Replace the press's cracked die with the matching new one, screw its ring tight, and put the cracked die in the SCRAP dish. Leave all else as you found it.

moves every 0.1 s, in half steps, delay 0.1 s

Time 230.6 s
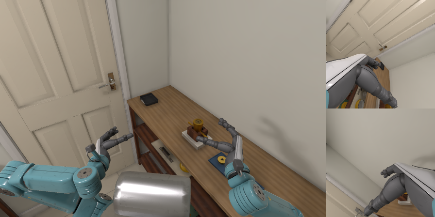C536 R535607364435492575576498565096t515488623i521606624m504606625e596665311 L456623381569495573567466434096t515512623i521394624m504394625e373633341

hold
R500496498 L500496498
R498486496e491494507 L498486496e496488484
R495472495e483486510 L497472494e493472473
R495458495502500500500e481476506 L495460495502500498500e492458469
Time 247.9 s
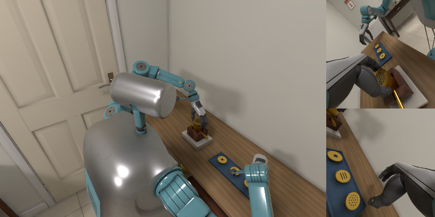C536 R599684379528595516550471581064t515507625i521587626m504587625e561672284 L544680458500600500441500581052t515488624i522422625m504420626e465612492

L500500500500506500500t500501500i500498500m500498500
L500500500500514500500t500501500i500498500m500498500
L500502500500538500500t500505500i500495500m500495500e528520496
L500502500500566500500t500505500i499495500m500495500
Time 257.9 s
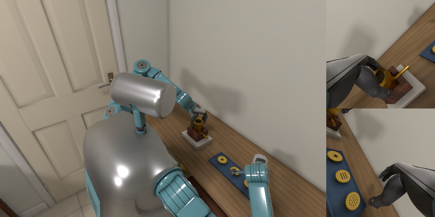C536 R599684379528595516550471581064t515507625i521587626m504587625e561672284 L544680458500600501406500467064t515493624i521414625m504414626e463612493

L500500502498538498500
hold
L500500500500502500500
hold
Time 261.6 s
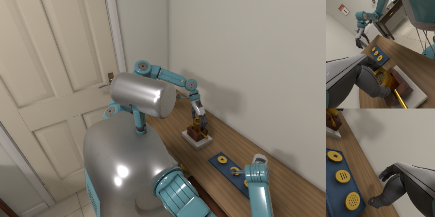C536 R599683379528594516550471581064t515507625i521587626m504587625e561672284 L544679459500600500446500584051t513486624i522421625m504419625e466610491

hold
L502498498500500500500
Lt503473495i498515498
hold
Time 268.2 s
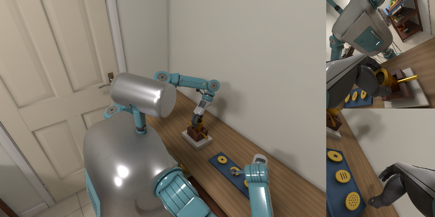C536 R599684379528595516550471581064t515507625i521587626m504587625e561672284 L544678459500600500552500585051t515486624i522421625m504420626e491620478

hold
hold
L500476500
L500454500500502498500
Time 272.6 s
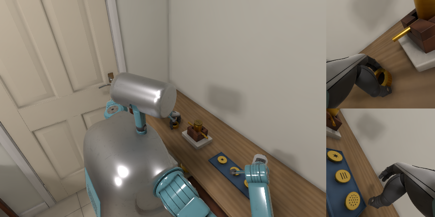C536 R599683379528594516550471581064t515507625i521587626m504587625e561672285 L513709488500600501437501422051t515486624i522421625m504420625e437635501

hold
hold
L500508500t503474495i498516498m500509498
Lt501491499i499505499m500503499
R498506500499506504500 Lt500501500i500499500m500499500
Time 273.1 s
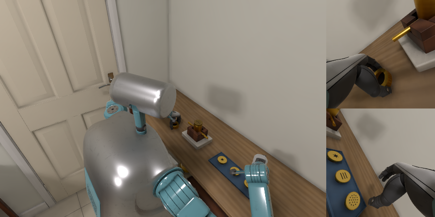C536 R599684378528595516550471581064t515507625i521587626m504587625e561672285 L513709488500600500437500422052t515487624i521421625m504419625e437635501

R496514501497514508500 L500504500t500501500i501499500
R496516501496518513500 L498482498t500502500i501499500m500498500
R496518501496518513500 L500454498500500498500t500502500i500498500m500497500
R494518499496520513500 L505426493507506491500t500506500i500494500m500494500
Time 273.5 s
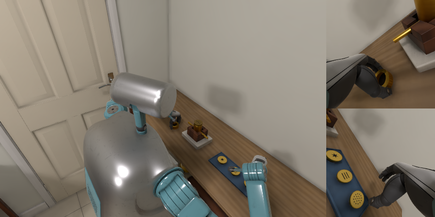C536 R598686378523597511560477577064t515507625i521587626m504587625e561674287 L513707488500600500438500422056t515489624i522419625m504417625e436635501

R494518499498520512500 L510412485514512484500t500508500i499492500m500492500
R494518499496518515500 L519402475521520477500t500506500i499494500m500496500
R496518499496518515500 L528396466523528475500t500502500e485472496
R496518499496520513500 L539398459516534484500
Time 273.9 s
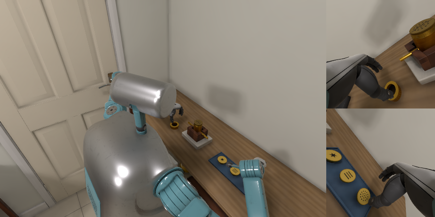C536 R596691378513599506574486566064t515507625i521587626m504587625e563678293 L517684484517598513429521433070t515496624i521411625m504411625e431629500

R494520499496520513500 L552410451506536497500
R496518499496518513500 L569436439499536506500
R496520499496518513500 L582464429494536513500t500499500
R496516501497516510500 L584488429489534524500e604454481
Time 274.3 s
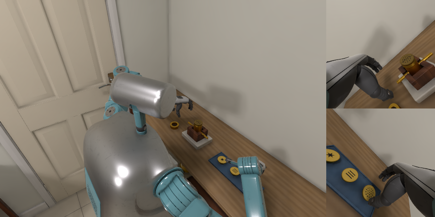C536 R595695377504600501583496555064t515507625i521587626m504587625e564680298 L531670471517598509413519455070t515496624i521411625m504411625e442619499

R498512500499512508500 L578502434486530532500e606460475
R498506498499506504500 L558504450489522524500e582476476
R498504498498504502500 L536504467495514511500e550492484
L518502484498506502500e523494491
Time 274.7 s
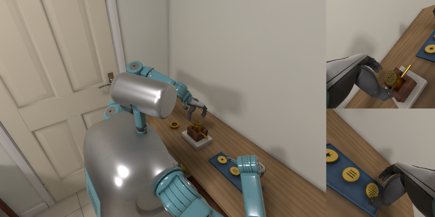C536 R594697377500600500587500550064t515507625i521587626m504587625e564681300 L543670460500600501405501469069t515495624i521411625m504411625e460613494

L509502491498504500500
hold
L500502500500500500500
hold
hold
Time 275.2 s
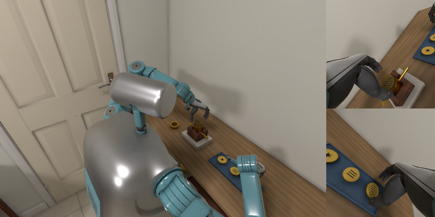C536 R594697377500600500587500550064t515507625i521587626m504587625e564681300 L545671458500600500404500471069t515495624i521411625m504411625e461613494

hold
R500520500t500502500i500499500m500499500 L500518500i500501500
R500538500t500509500i500494500m500497500 L498536498t501491500i500506500m500503500
R500538500t500502500i500499500m500499500 L498538498t501498500i500503500m500502500
R500528500t500510499i500493499m500495499 L500528498t501494500i500504500m500503500
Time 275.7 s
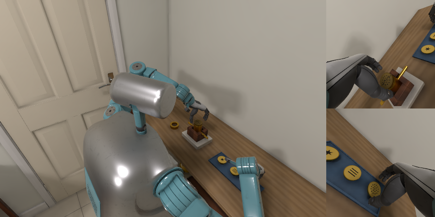C536 R594701377500600500587500550061t515509625i521585626m504586625e562682299 L544675458500600500404500471067t515494624i521413625m504412625e462614494

R500518500t500497500i500501500m500499500 L500518500t501483498i500512499m500507499
R500510500m500501500 L500510500t499500500i500501500m500502500
R500504500m500502500 Lt499504500i500497500
Rm500501500 Lt499510501
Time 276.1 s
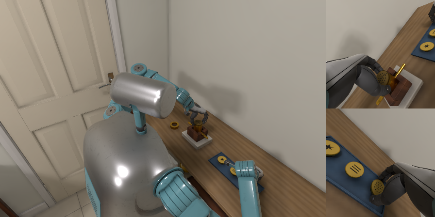C536 R594705377500600500587500550058t515511625i521583625m504584625e561684298 L544679458500600500404500471051t515484624i521420625m504417625e463617494

Lt500504500
hold
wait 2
Rt500505500i500495500m500495500 Lt500494500i500506500m500506500
Rt500511500i500490500m500489500 L500502500t500489500i500511500m500511500
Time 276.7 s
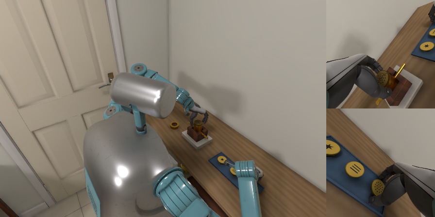C536 R594705377500600500587500550058t515510625i521583626m504584625e561684298 L544679458500600500404500471058t515490624i521417625m504417625e463617494

Rt500503500i500498500m500499500 Lt500496500i500503500m500501500
Ri500499500m500499500 Li500501500m500501500
Rt500499500i500496500m500496500 Lt500497500
Rt500503500i500496500m500497500 Lm500501500
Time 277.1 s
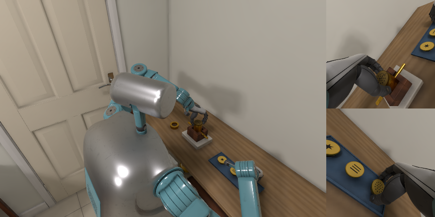C536 R594705377500600500587500550049t515514625i521578626m504578625e561684298 L544679458500600500404500471049t515485624i521421625m504421625e463617494

Rt500508499i500494499m500497499
Rt500509499i500495499m500498500 Lt500499500i500502500m500501500
Rt501509499i500494499 Lt500495499i500505500m500503499
Rm500497500 Lt501494499
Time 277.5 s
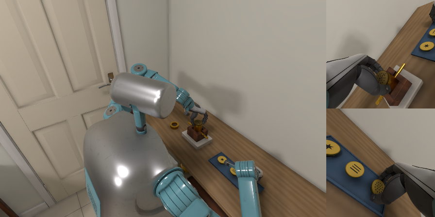C536 R594705377500600500587500550043t515517624i521575625m504576625e561684298 L544679458500600500404500471045t515481624i521422625m504421625e463617494

R500498500 L500498500t501493499i500506500m500504500
R500494500 L500494500i500506499m500504500
R500490500 L500488500
R500484500 L500484500t500494499m500504499
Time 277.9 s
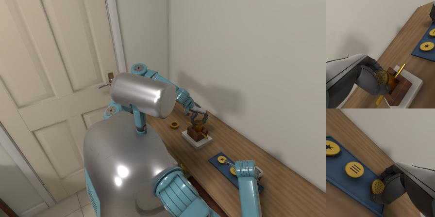C536 R594704377500600500587500550043t515517625i521575625m504575625e561683298 L545678458500600500404500471041t516480624i521424625m504423626e463616494

R500478500 L498478500t500494499i499505499m500505499
R500476500 L498476500t499495499i500504500m500504499
R500478500 L500480500t499504501i500498501m500501501
R500486500 L500488500
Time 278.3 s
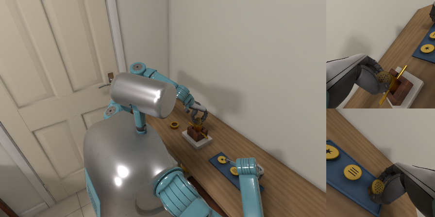C536 R594700377500600500587500550043t515517625i521575625m504575625e562682299 L544674458500600500404500471032t515474623i521429625m504427625e462614494

R500492500 L500494500
hold
hold
hold
L504500501497496508500t501497500i500503500m500503500
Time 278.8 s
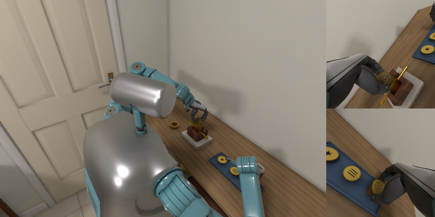C536 R594699377500600500587500550043t515517625i521575625m504575625e563682299 L544673458500600500404500471038t515479624i521426626m504426626e462614494

L508500503492492517500t501492500i500508500m500509500
L511502505489488524500t500494500i500507500m500506500
L511504505487484528500t500495499i500503499m500502499
L508502503486484530500t501489497i500507498m500504498
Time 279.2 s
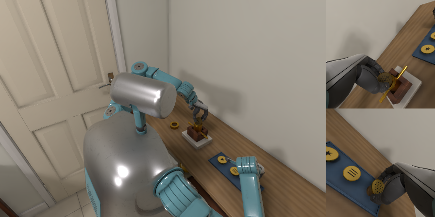C536 R594699377500600500587500550043t515517625i521575625m504575625e563682299 L545673459487599493408485465025t515473624i521432626m504433626e468613491

L508502503486484530500t501484496i500510497m500506498
L509504505486482530500
L507506505486482530500
L505504505487486528500t500495499i499505500m500503500
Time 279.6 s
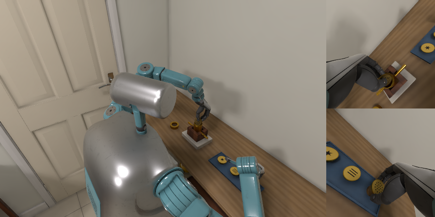C536 R594699377500600500587500550043t515517625i521575625m504575625e563682299 L547674459467592480419461456006t516460621i521440623m504438624e476614487

L502504504489488524500t501496499i499505499
L500504502492490517500t501495499i499506499m500503500
L500504502493494511500t501494498i500506498m500504499
L498502500497496506500t501495499i500505499m500503499
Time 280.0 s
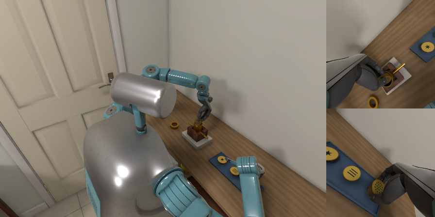C536 R594699377500600500587500550043t515517625i521575625m504575625e563682299 L547674459455584470430446454005t516460622i520441624m504439624e481616485

L498502500t501497499i500503499
Lt501499500i500501500m500501500
Lt500501500i500500501
Lt500502501i500499501m500500501
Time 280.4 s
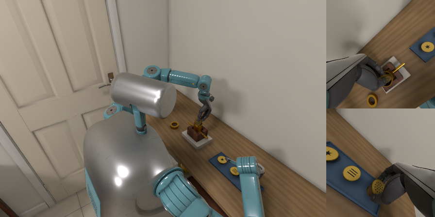C536 R594699377500600500587500550043t515517625i521575625m504575625e563682299 L547674459454583468432444453006t516461622i521441624m504440624e482616484

Lt500503501i500499500
Lt500500501i500501500m500501500
Lt501494499i500504499m500503499
Lt501487495i500509497m501505497
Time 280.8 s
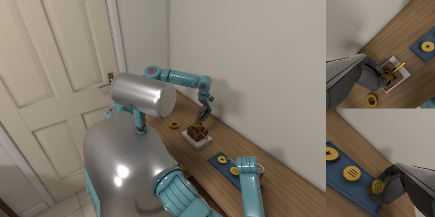C536 R594699377500600500587500550043t515517625i521575625m504575625e563682299 L547674459454583469432444453008t516463623i521441625m504440625e482616484

Lt501485494i500509496m501506497
L500498500t501486494i499511496m500507497
L500496500t501487495m500506498
L502492502
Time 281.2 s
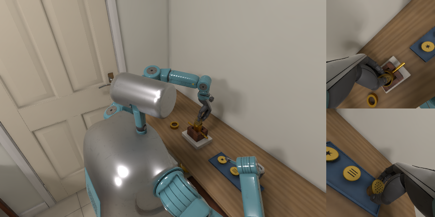C536 R594699377500600500587500550043t515517625i521575625m504575625e563682299 L547674459454583469432444453003t516460622i521442624m504441624e482616484

L504488501
L504484501
L504480503
L505476505
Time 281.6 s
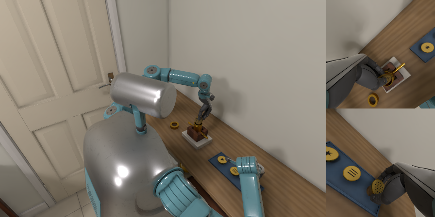C536 R594699377500600500587500550043t515517625i521575625m504575625e563682299 L547672460454583468432444453003t516460623i520442624m504442624e482615484

L504478503
L504484501
Rm500497499 L504490501
L502494502
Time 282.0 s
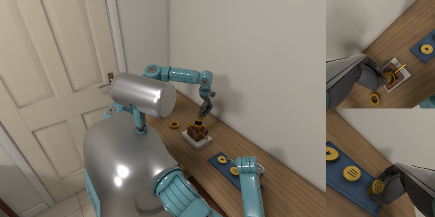C536 R594699377500600500587500550043t515517625i521575625m504575625e563682299 L548667460454583469432444453003t516460623i520442624m504442624e483614483

hold
hold
hold
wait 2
R490484517502494498500 L483498522500488498500e477492513
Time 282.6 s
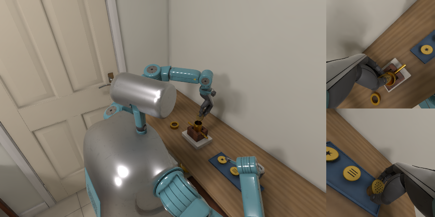C536 R594699377500600500587500550043t515517625i521575625m504575625e563682299 L548667461454583469431444453003t516460623i520442624m504442624e483614483

R478466537505488493500 L464498547499474496500e447490531
R463448555515484476500 L445498572499462496500
R454438566527480462500 L432498587499452496500
R449432575528476466500 L425498594499446494500
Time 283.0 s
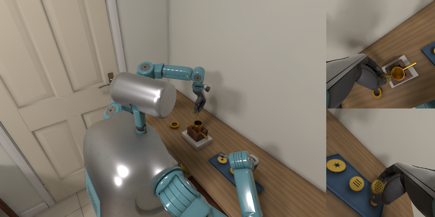C536 R588689388516598512579480558043t515517625i521575625m504575625e564683305 L538667474466584458444446437003t516460623i520442624m504442624e468613491

R450432581519474477500 L424500596499446494500
R449438587511474491500 L422504597499446494500e401514529
R449448591504474498500 L422508597498446496500e408514520
R448458595502474500500 L423510594498446496500
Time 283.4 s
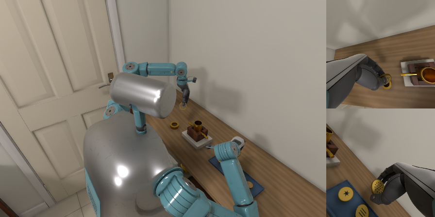C536 R577676407522594525564467569043t515517625i521575625m504575625e568683323 L523667494490584447472447420003t516460623i520442624m504442624e447616498

R446466598502476500500 L425514592499446494500
R444476600502476500500 L425518590499446494500
R442484602502476502500 L425520590497446494500
R443492604495478505500e488474594 L425524590498444496500
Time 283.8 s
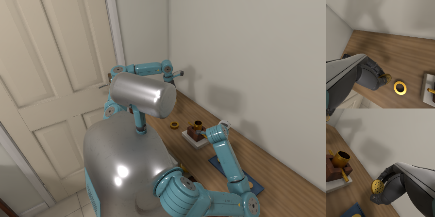C536 R565670429517594529551467579043t515517625i521575625m504575625e567680344 L508671514516583447503446416003t516460623i520442624m504442624e430623499

R445494606483478510500e500438595 L425530590498444496500
R449496603466480516500e509398600 L426532588495446495500
R457496592454484520500e498380599 L428534586495446495500
R468496567466488514500e485412574 L428536586497446494500
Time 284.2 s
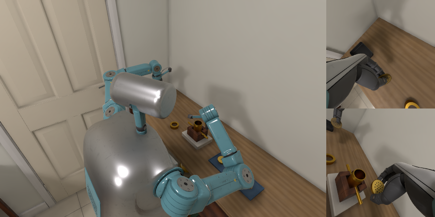C536 R554670450504600508541491591043t515517625i521575625m504575625e567661366 L493678534539580455534442426003t516460623i520442624m504442624e419629498

R479496541485492508500 L428536586497446494500
R490498519494496503500 L428534584497446494500
R495498511498498502500 L430534583497446494500
L433534579497448494500
